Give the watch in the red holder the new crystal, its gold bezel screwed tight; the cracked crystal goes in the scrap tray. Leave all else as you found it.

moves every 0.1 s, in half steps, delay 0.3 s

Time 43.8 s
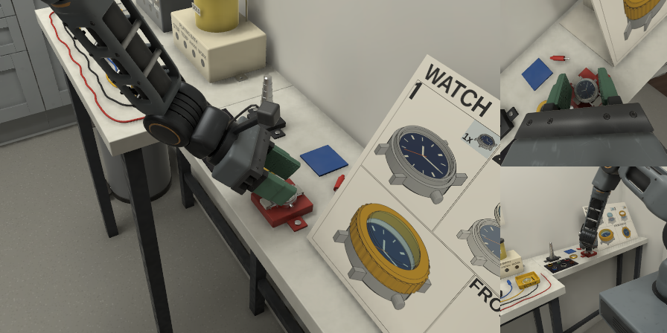C542 R519629387583554485482500402045e439530374

R493476533496542516508
R489488541498546523500
R486500546505546532504
R484510546514542542500
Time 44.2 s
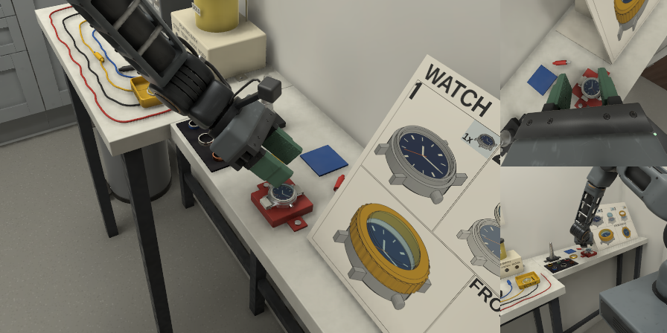C542 R519623391576557469465496406049e436528377

R484518546524536547504
R485524544533526549500
R488528537540516547500
R492530529548510543500
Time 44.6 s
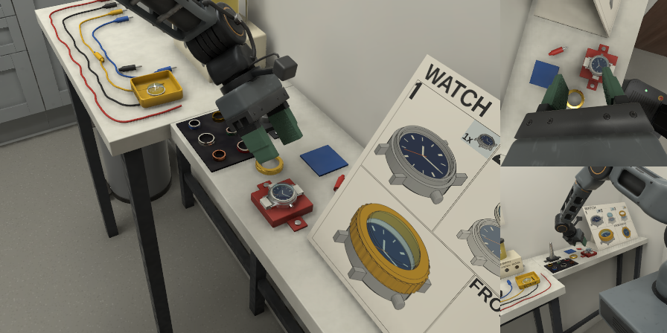C542 R515623401546576453439488422061e437534384

R494530523549504534504
R497530518545500527500
R496526509535498519500
R499520502524498512500
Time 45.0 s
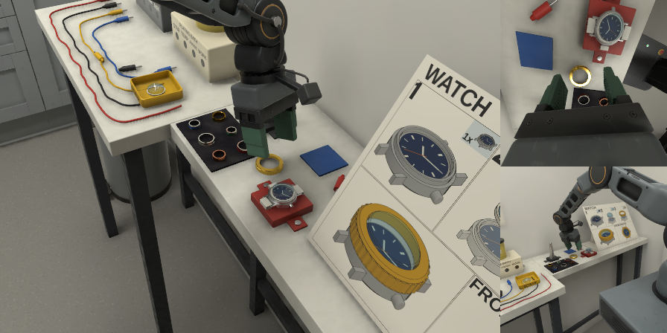C542 R513629409513596476434490425065e442540383

R500512500514500504500
R500506500
hold
hold
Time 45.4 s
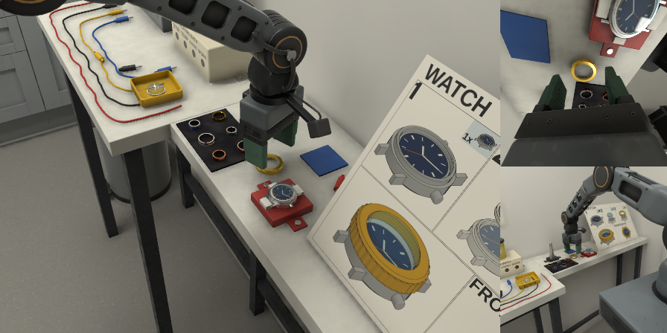C542 R512634411500600499436500423065e446542378

hold
R499510498501500502494
R499520498501500502491
R500524500
R500522500
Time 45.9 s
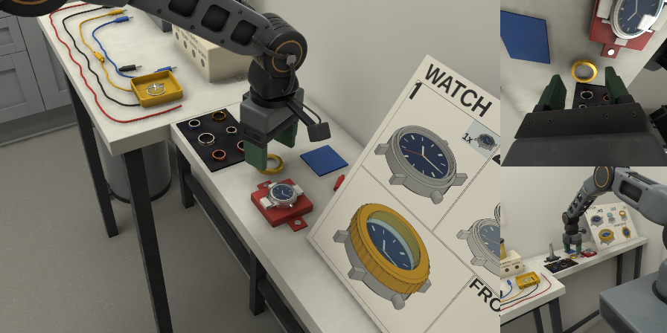C542 R512635411501600500436500423065e446542378

R500516500
R502510499
hold
hold
